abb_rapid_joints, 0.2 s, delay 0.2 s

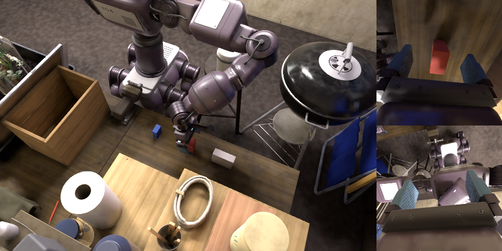R joints 159 41 -66 91 -39 106 -80, 382 74 633, 0 0 -100, 0 -100 0, 94. L joints 47 99 -50 123 69 -73 137, 505 465 74, 1 26 -96, 100 -1 0, 94. Torso joints 148. Camera 948 637 995, -47 -19 -86, -42 91 2
T_ROB_R: MoveAbsJ [159.0,40.6,-65.9,91.3,-39.4,106.3,-80.2], vmax, fine, tool0;
T_ROB_R: g_MoveTo 94.0;
T_ROB_L: MoveAbsJ [47.1,98.6,-50.3,122.7,69.5,-73.2,136.9], vmax, fine, tool0;
T_ROB_L: g_MoveTo 93.6;
Set_torso [147.7];

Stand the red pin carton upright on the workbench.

T_ROB_L: MoveAbsJ [49.9,105.4,-46.3,125.7,78.0,-75.7,134.1], vmax, fine, tool0;
